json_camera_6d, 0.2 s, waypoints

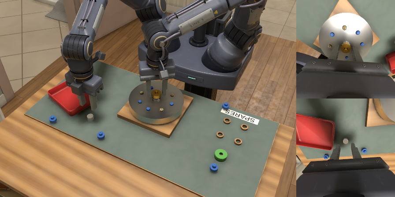R -198 18 1064, 1 73 69, 87 33 -36, 35. L 28 -22 1088, 1 72 69, -99 9 -9, 40. Base. Camera 822, -1 -73 -69
{"right": {"position": [-0.198, 0.018, 1.064], "rotation": [0.487, -0.604, 0.631, 0.874, 0.329, -0.358], "gripper": 0.035}, "left": {"position": [0.028, -0.022, 1.088], "rotation": [0.127, 0.685, -0.717, -0.992, 0.094, -0.085], "gripper": 0.040}, "base": [0.000, 0.000, 0.000]}

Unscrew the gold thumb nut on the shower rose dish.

{"right": {"position": [-0.198, 0.018, 1.064], "rotation": [0.487, -0.603, 0.632, 0.874, 0.330, -0.358], "gripper": 0.035}, "left": {"position": [0.029, -0.022, 1.088], "rotation": [-0.402, 0.631, -0.663, -0.915, -0.274, 0.295], "gripper": 0.040}, "base": [0.000, 0.000, 0.000]}
